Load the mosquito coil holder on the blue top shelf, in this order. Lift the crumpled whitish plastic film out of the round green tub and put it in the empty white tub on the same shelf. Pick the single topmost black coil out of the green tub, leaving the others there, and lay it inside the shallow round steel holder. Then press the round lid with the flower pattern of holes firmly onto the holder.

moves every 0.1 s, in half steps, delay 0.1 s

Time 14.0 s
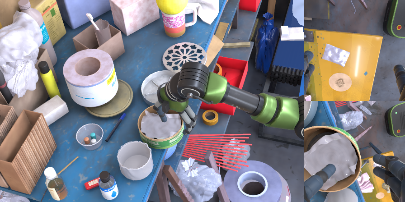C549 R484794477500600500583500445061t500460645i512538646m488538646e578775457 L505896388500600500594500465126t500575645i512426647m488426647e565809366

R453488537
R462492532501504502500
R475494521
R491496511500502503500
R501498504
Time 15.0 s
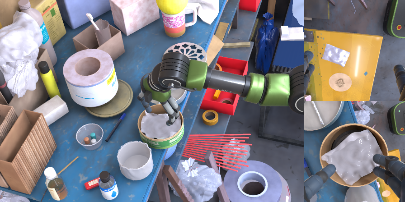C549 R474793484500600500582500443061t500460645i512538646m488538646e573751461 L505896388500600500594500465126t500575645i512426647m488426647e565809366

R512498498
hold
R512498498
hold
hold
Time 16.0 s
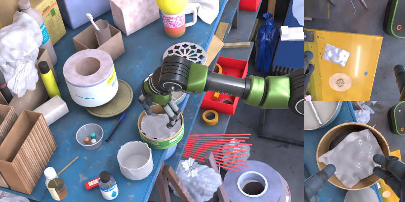C549 R473796484500600500582500443061t500460645i512538646m488538646e573753460 L505896388500600500594500465126t500575645i512426647m488426647e565809366

R509550498
R512540498
R512524498
hold
hold
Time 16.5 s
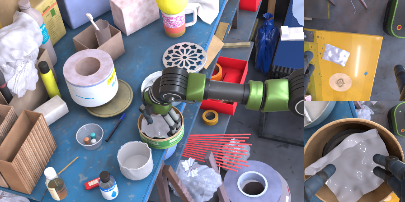C549 R473805484501600500582499443061t500460645i512538646m488539646e573753460 L505896388500600500594500465126t500575645i512426647m488426647e565809366

hold
hold
hold
Rt500500501
hold
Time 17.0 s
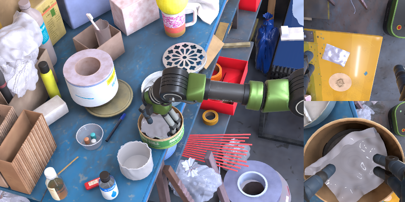C549 R473805484501600500582499443061t500460645i512538646m488539646e573753460 L505896388500600500594500465126t500575645i512426647m488426647e565809366

Rt500502501i500498500m500498500
Rt500505500i500495500m500495500
R510502499
Rt500505500i500495500m500499500
Rt500505500i500495500
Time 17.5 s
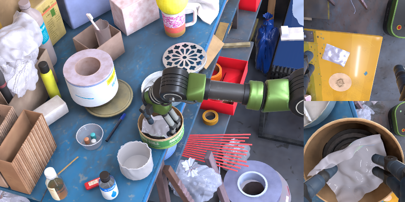C549 R473805483501600500582499443055t500464646i512536646m488536647e573753460 L505896388500600500594500465126t500575645i512426647m488426647e565809366

Rt500505500i500495500m500501500
Rt500505500i500495500
Rt500505500
Rt500505499i500496500
Rt500506499i500496500
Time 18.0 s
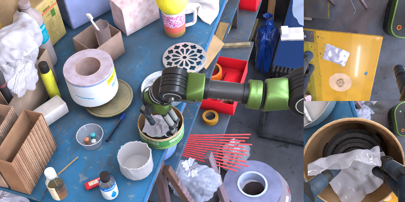C549 R473805484501600500582499443047t500470646i512530646m488537646e573752460 L505896388500600500594500465126t500575645i512426647m488426647e565809366

Rt500501499i500496500
Ri500496500
Ri500496500
Ri500496500
Rt500499500i500496500
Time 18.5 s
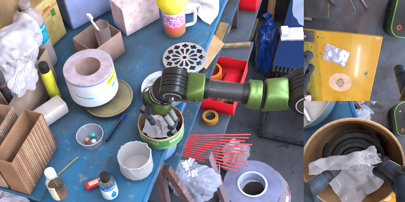C549 R473805484501600500582499443044t500470645i512525646m488537646e573752460 L505896388500600500594500465126t500575645i512426647m488426647e565809366

Rt500502500i500499500m500498500
Rt500512497i500492497m500491499
Rt500521493i500485495m500484497
Rt500526491i500481493m500481496
Rt500521493i500480494m500485497
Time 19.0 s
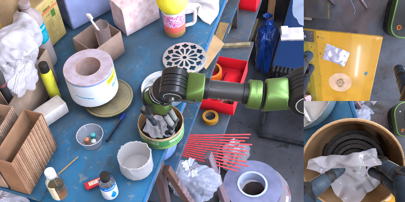C549 R473806484501600500582499443022t500482641i512517644m488526644e573752460 L505896388500600500594500465126t500575645i512426647m488426647e565809366

Rt500512497i500487497m500488498
Rt500508499i500490499m500490499
Rt500507499i500490498m500492499
Rt500509497i500488497m500493499
Rt500510496i500487495m500494499
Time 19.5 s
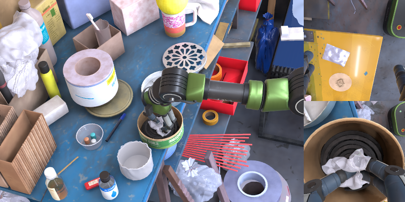C549 R473806484501600500582499443000t500496639i512506643m488509642e573752460 L505896388500600500594500465126t500575645i512426647m488426647e565810366

Rt500511495i500486494m500495499
Rt500512495i500485494
Rm500495498
Rt500512494i500484493m500494498
Rt500513493m500493497
